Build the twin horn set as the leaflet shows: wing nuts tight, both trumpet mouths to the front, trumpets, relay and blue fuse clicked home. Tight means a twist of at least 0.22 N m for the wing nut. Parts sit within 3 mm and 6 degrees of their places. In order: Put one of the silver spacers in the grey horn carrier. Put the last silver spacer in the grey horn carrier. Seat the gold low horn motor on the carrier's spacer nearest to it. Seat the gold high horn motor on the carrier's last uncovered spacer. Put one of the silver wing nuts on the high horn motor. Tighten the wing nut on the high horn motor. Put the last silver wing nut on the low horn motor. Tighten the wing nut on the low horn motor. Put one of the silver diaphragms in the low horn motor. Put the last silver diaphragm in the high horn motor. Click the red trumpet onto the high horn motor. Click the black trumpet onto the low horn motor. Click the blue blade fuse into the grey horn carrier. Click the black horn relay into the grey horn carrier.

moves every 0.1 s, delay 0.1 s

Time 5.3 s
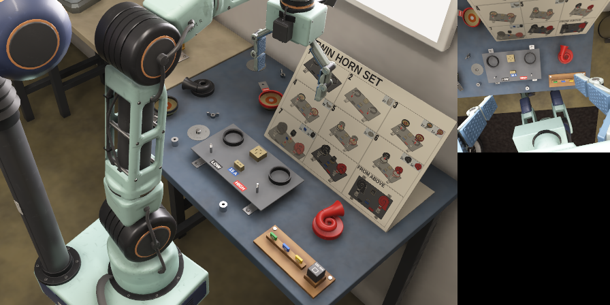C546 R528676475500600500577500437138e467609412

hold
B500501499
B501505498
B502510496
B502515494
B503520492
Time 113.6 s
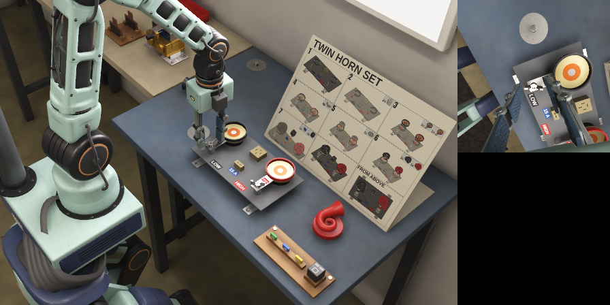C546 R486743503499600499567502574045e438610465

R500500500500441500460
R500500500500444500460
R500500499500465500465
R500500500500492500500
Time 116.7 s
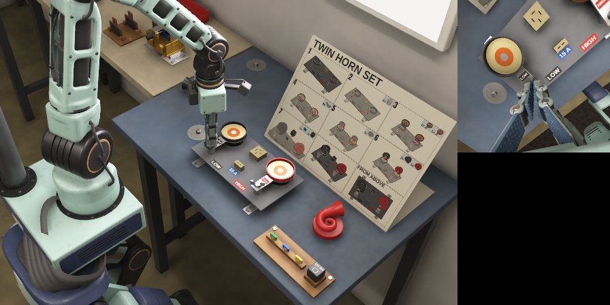C546 R487743502499600499520499402003e435610468

hold
hold
hold
hold
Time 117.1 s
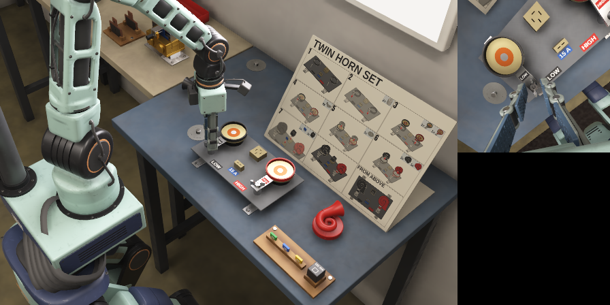C546 R487743502499600499520499402028e435610468

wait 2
R499489503500502500504
R496479508
R490480522
R486489538
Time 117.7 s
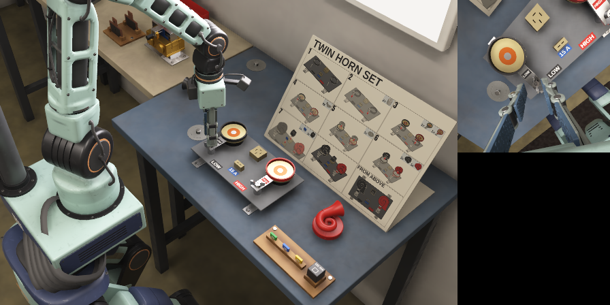C546 R486737505500600499518499402032e433610465

R483501548
R482512548
R486526537
R492534523
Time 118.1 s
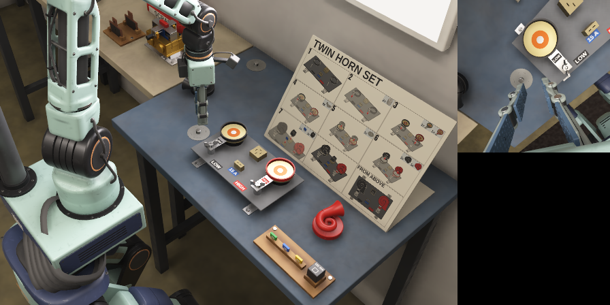C546 R478739524500600498518498402032e434613477

R497532511
R499523503
R500512500
hold
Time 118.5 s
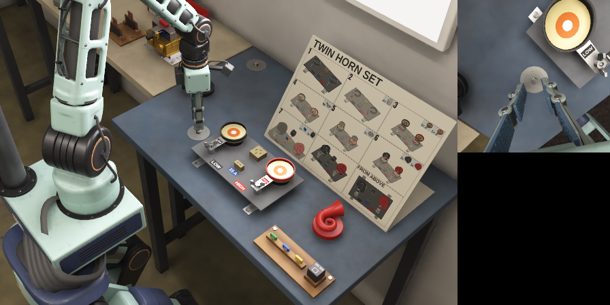C546 R477751528499600498518498402032e438616485

hold
hold
R500507499
R501513499
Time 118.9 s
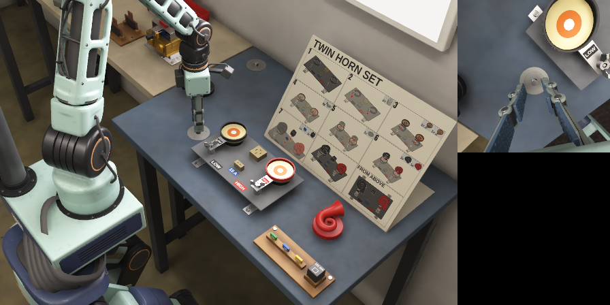C546 R477752528499600499518499402032e438616486

R501514500
R501512500
hold
R500502500
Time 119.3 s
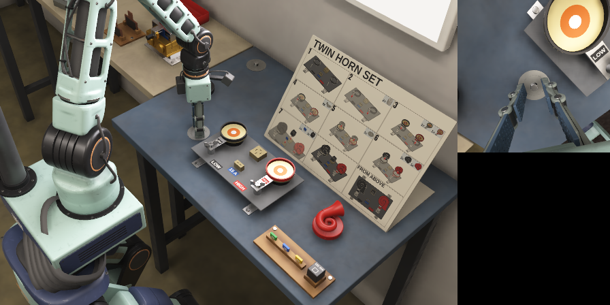C546 R477757528499600499518499402032e440618489

hold
R500500500500500500468
R500500500
hold
hold
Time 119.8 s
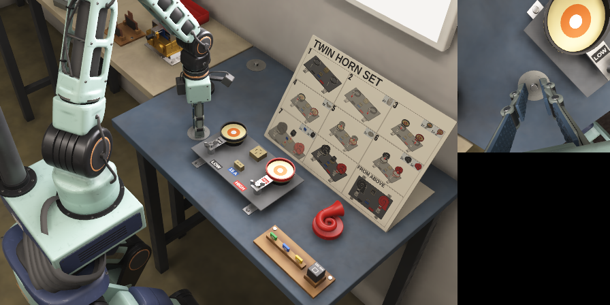C546 R477757528499600499518499402015e440618489

hold
hold
hold
hold
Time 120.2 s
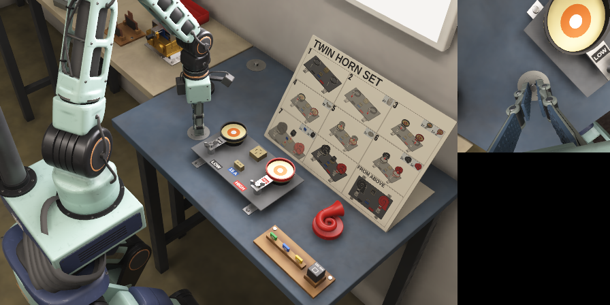C546 R477757528499600499518499402012e440618489

hold
hold
R500488500
R501474499
R506460496
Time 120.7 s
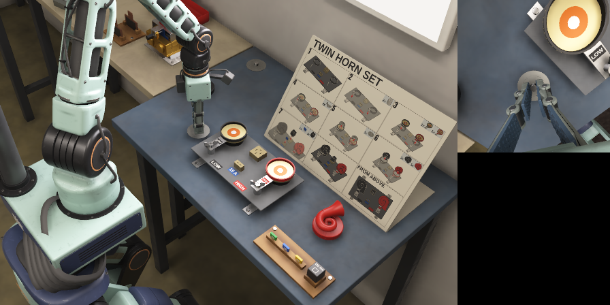C546 R477752528500600499518499402012e438616485

R513456492
R526461485
R538473479
R543488476
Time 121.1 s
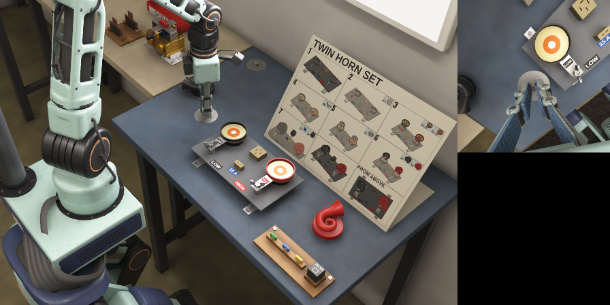C546 R488736522499600499518499402012e437612475

R539502478
R529510484
R517512491
R507509495
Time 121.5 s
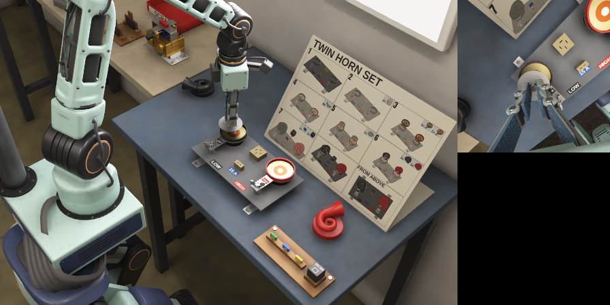C546 R501738515499600499518499402012e443614478

hold
hold
hold
R500501501
R500503501
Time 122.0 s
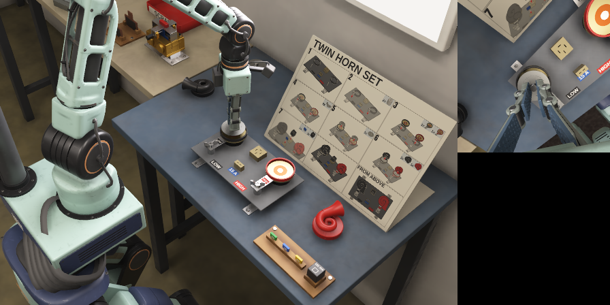C546 R501739515499600499518499402012e443615478

R500504500
R500505500
R500506500
R500506500
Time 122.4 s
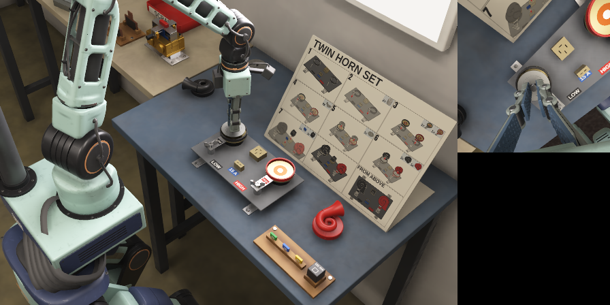C546 R501741515499600499518499402012e444615479

R500505500
R500505500
R500506500
R500506500
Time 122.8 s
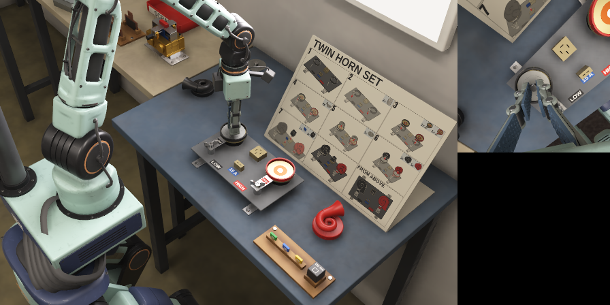C546 R501744515499600499518499402012e445616481

R500500500
hold
hold
hold
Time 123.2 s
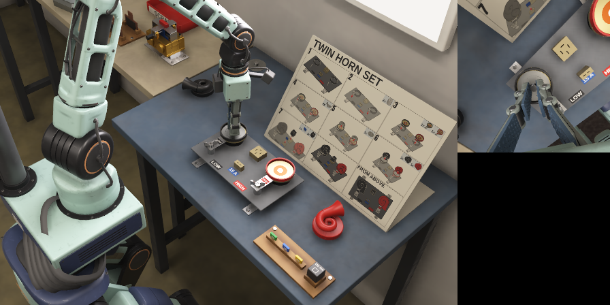C546 R501744515499600499518499402012e445616480

hold
hold
R500500500500500500519
hold
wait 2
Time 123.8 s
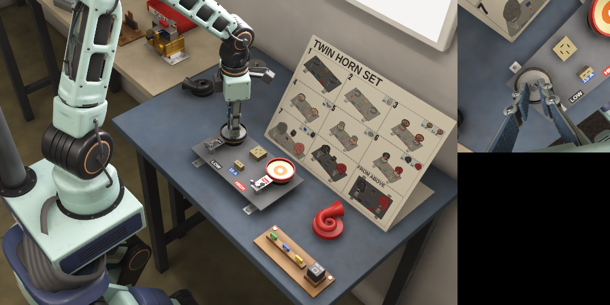C546 R501744515499600499518499402031e445616480

hold
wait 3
R501488505
R502478513
R505479530500498499500
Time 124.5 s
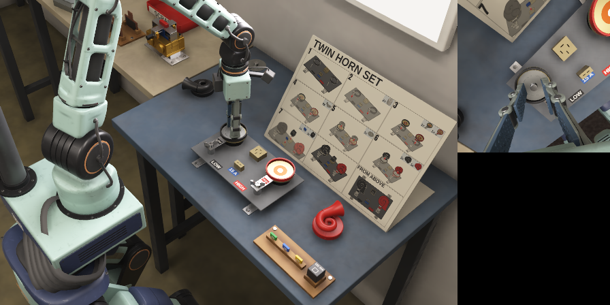C546 R501740516499600499518499402032e444615479

R509487547501496498500
R511494558501495497500
R511496561501495496500
R511498562501495495500
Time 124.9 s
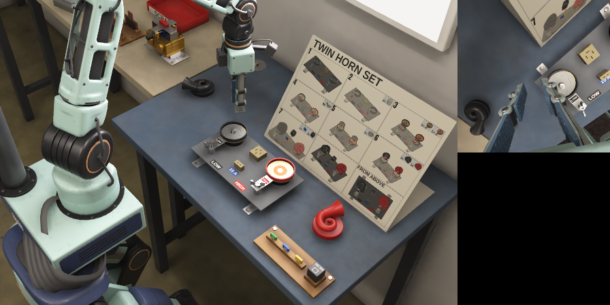C546 R505735537503600500524499403032e446621490

R511499561502495495500
R511500562502494495500
R511501561502494495500
R511502562503494496500
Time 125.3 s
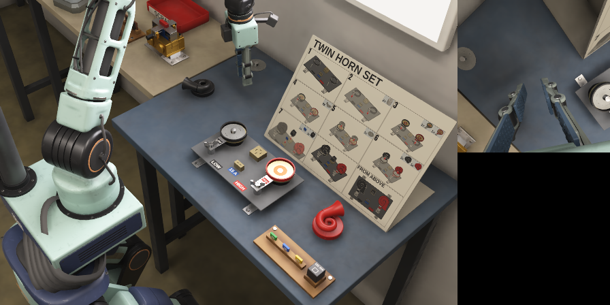C546 R510735563509600501532498405032e450631505

R512504561503495496500
R512508561503495495500
R511514558503494495500
R509523549502495496500
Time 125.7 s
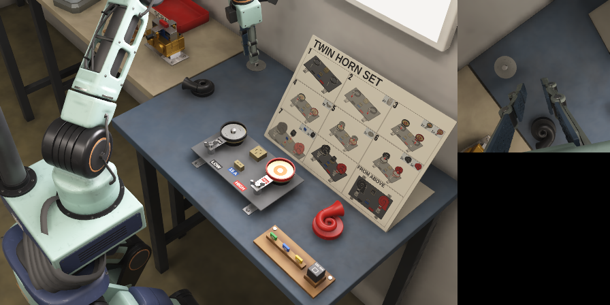C546 R515738590515599505539499408032e455649519

R508531537502497497500
R505530522
R503523509502499499500
R502512502
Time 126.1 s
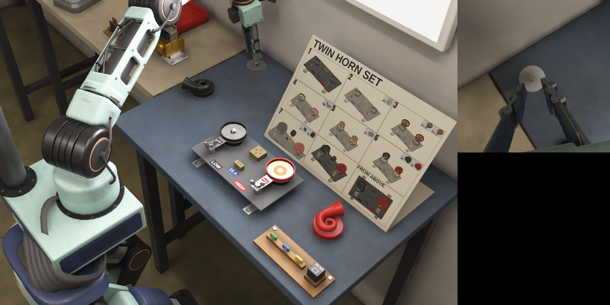C546 R517749604518598507543499410032e458664526

hold
hold
hold
R502506501
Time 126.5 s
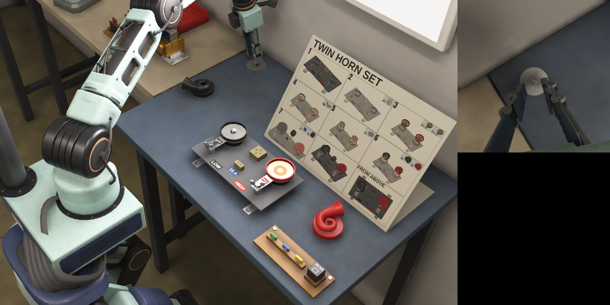C546 R517751604518598508543500410032e458664526

R504512502
R504515502
R502512501
R501506500
